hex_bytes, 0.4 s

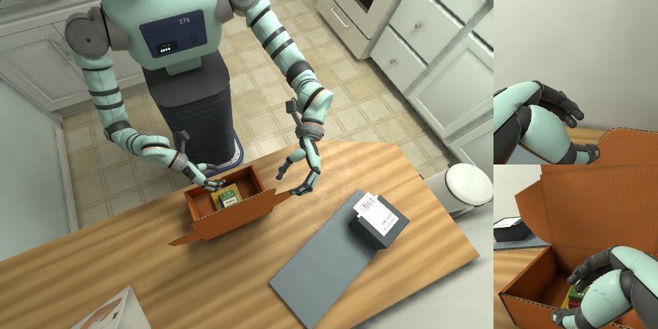R -83 710 262, 72 64 28, 38 -2 -93, 32, tips 13 17 104, 18 62 105, 3 62 105. L 94 523 174, -68 44 -59, -60 12 79, 33, tips 13 -17 104, 18 -62 105, 4 -62 105. Base. Camera 1662, 0 92 39, 100 0 0

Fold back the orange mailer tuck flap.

7F37F280B8167FF82499E800800800800800800800800800800800800800800800979800800800800800800800800800800800800
